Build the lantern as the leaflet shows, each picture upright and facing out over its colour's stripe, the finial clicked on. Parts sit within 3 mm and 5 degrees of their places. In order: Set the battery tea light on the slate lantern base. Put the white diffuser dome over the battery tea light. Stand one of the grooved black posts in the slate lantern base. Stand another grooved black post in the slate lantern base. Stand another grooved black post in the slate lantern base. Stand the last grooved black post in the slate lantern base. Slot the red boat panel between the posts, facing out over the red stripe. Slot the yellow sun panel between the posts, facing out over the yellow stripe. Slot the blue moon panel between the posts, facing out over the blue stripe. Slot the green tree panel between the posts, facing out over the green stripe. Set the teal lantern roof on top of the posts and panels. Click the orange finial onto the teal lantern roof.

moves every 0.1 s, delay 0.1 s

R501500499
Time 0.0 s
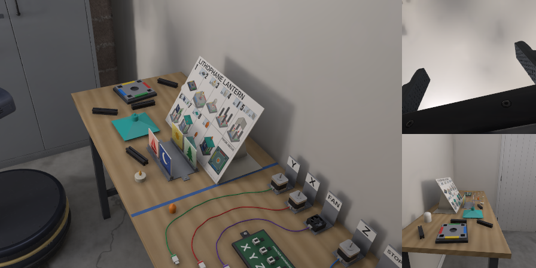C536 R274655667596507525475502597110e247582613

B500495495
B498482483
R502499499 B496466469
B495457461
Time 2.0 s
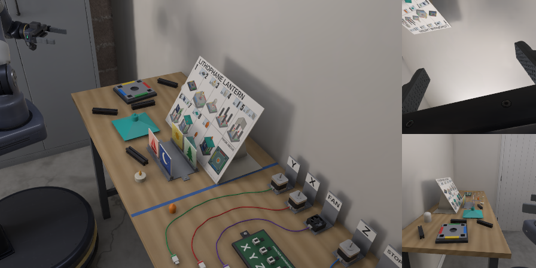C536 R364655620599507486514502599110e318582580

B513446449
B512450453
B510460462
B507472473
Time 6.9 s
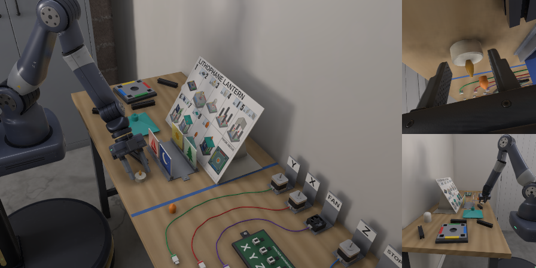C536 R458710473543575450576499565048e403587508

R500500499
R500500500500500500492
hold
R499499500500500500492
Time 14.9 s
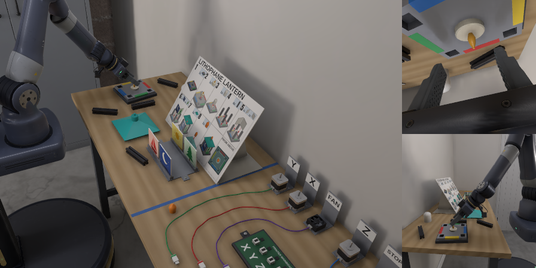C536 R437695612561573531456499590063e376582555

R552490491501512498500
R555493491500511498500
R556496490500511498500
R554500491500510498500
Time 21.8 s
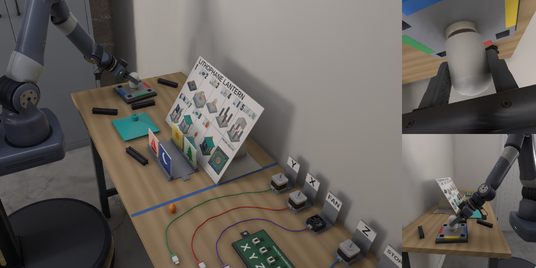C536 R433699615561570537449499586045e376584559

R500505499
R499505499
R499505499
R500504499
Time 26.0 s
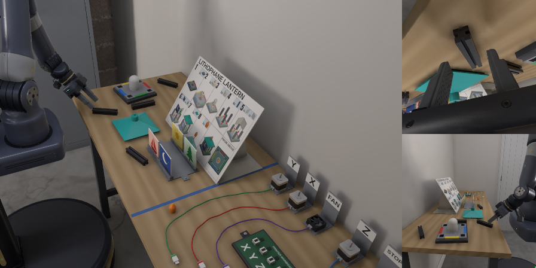C536 R399705570563578496507500600046e359578554

R513514498
R510511498500500500500
R506507499
R504504499
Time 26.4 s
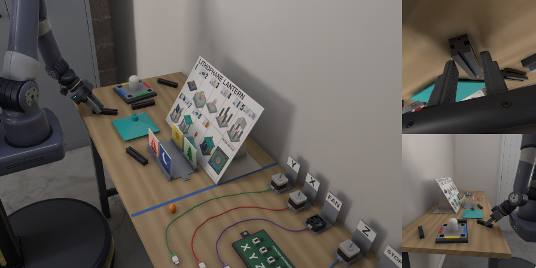C536 R404711569563577495507500600030e363583561

hold
hold
R500500499500500500479
hold
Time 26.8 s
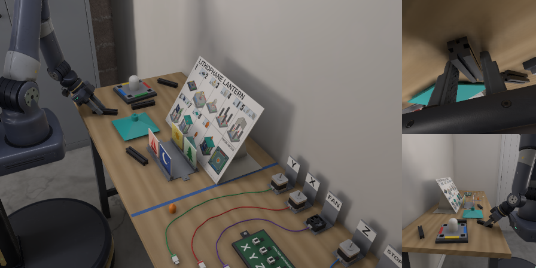C536 R404712569563577495507500600029e364583562

hold
hold
hold
hold
R500490499501501500500
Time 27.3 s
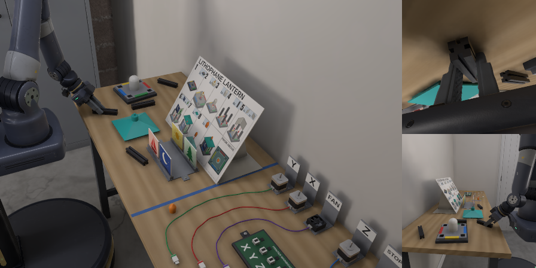C536 R404712569563577495507500600019e364583562

R501480500502502501500
R503476502506506502500
R505476505511511504500
R506479508515514506500
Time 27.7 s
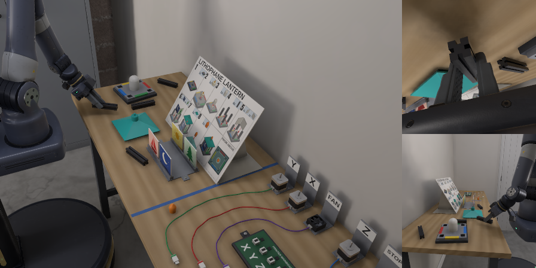C536 R405703571560580497517492598019e361576547

R507484508517516506500
R508487509518517506500
R508489509518516506500
R508490509518516507500
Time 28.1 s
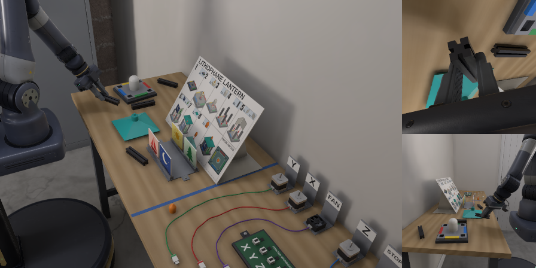C536 R408697575551586505542470586019e360573536

R508490509518516507500
R508490509518516507500
R508491508517516506500
R509492509518517506500
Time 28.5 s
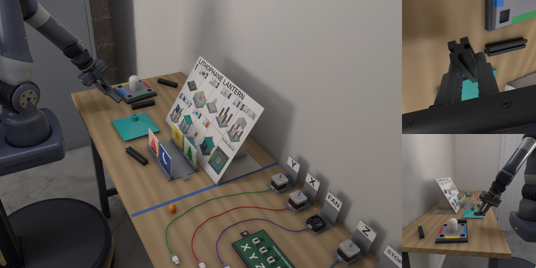C536 R412693580544588516565456562019e359572530

R508493509518516507500
R508493508518516507500
R508492509518516506500
R508493509518516506500
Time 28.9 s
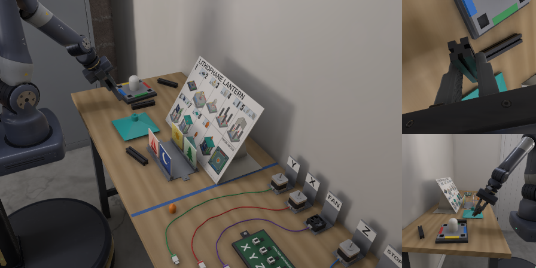C536 R415689584540587529582452530019e359571528

R508495508517516505500
R509496508518517505500
R508496508518516504500
R508497508518516504500
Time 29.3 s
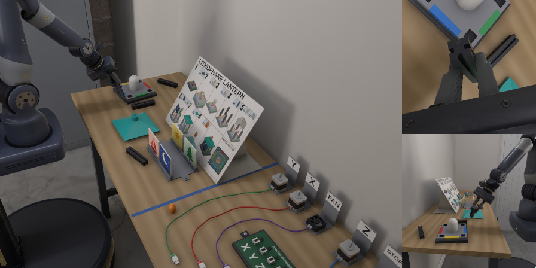C536 R419687588542581542590456496019e361571528

R507498508517515503500
R508498507517517503500
R509497507517520503500
R510496508517521503500
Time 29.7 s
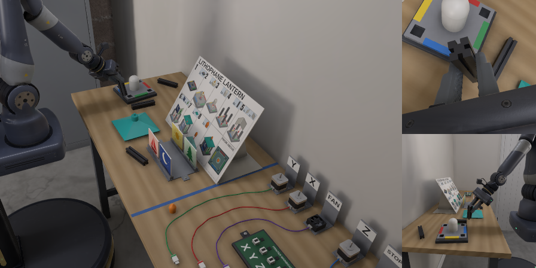C536 R423686592550572549586467462019e364572531

R510495508517522504500
R510495507516522506500
R510496507515521508500
R509501506513518508500
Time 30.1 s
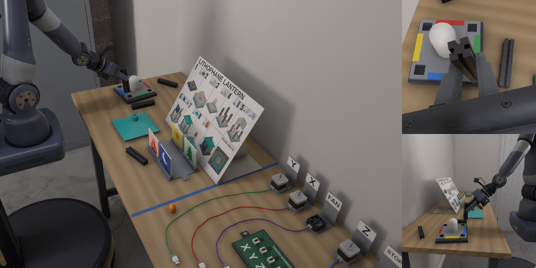C536 R427685595559565547570487430019e365573535

R507506505511515506500
R505511503507510504500
R502514502504505502500
R500511500
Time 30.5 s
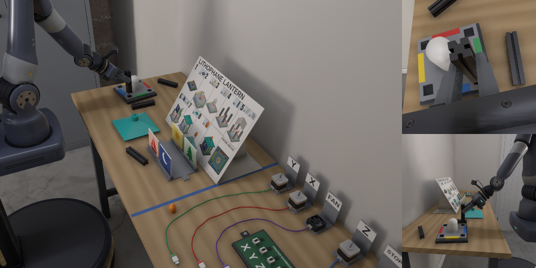C536 R429689597562565544558500419019e370576542

hold
hold
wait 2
R500500500
R500502499
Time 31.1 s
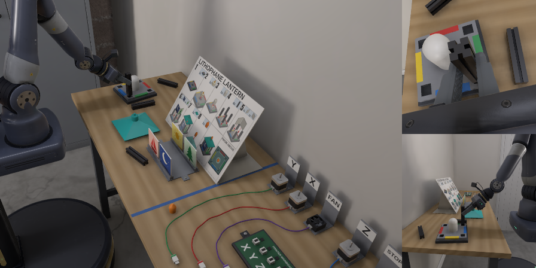C536 R429690597562565545558500419019e371576543

R500505499
R500506499
R500505499
R500505499
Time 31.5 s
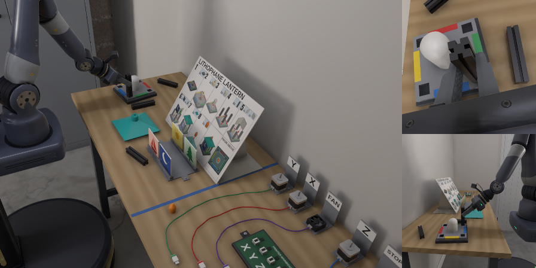C536 R429692597562565545558500419019e372577545

R500505499
R500506499
R500504499
hold
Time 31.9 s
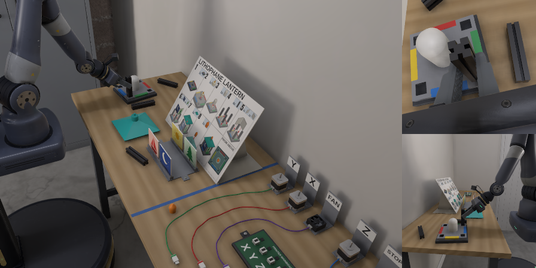C536 R429695597562564545558500419019e374578547

hold
R500500500500500500515
hold
hold
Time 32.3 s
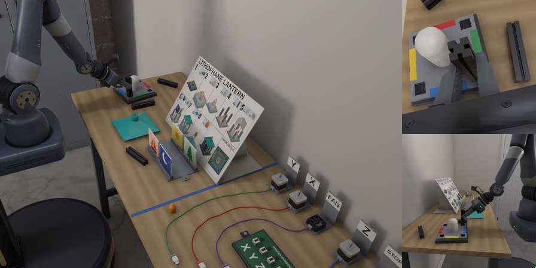C536 R429695597562564545558500419029e374579547

R500500499
hold
hold
hold
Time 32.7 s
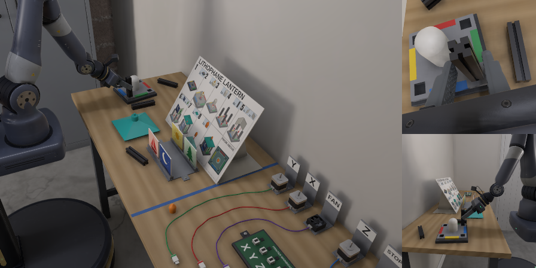C536 R429695597562564545558500419034e374579547

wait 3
R493493495
R487487490
R485485486500501501500
R487488482500502501509
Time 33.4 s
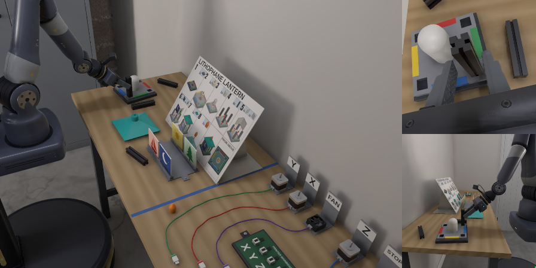C536 R426692594562564545558500419034e369575541

R494499476499504502500
R503510470498507504508
R511519470497508504500
R514523474497508504500
